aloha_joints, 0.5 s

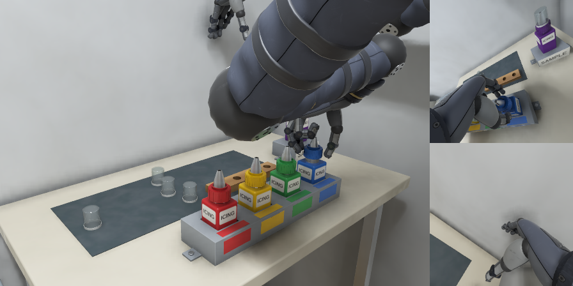R joints 63 26 -40 83 35 -89 32, 681 -190 314, 0 0 -100, 100 0 0, 96, tips 15 -12 123, 21 106 124, 4 106 125, -13 107 122, -28 104 102. L joints 47 -7 -89 96 10 -109 101, 382 -133 107, 0 0 -100, -98 -20 0, 44, tips 15 -17 124, 24 -76 125, 6 -76 126, -10 -40 66, -22 -40 59. Torso joints 832. Camera 21 504 374, 67 -66 -34, -70 -72 0
[0.815, -0.114, -1.559, 1.671, 0.181, -1.905, 1.760, 0.46, 0.015, -0.017, 0.124, 0.024, -0.076, 0.125, 0.006, -0.076, 0.126, -0.010, -0.040, 0.066, -0.022, -0.040, 0.059, 1.096, 0.450, -0.704, 1.444, 0.620, -1.547, 0.552, 1.00, 0.015, -0.012, 0.123, 0.021, 0.106, 0.124, 0.004, 0.106, 0.125, -0.013, 0.107, 0.122, -0.028, 0.104, 0.102, 0.832]

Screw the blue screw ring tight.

[0.820, -0.108, -1.565, 1.680, 0.184, -1.891, 1.744, 0.29, 0.015, -0.023, 0.124, 0.024, -0.066, 0.125, 0.006, -0.067, 0.126, -0.010, -0.040, 0.065, -0.021, -0.040, 0.059, 1.096, 0.451, -0.704, 1.445, 0.620, -1.547, 0.552, 1.00, 0.015, -0.012, 0.123, 0.021, 0.106, 0.124, 0.004, 0.106, 0.125, -0.013, 0.107, 0.122, -0.028, 0.104, 0.102, 0.832]
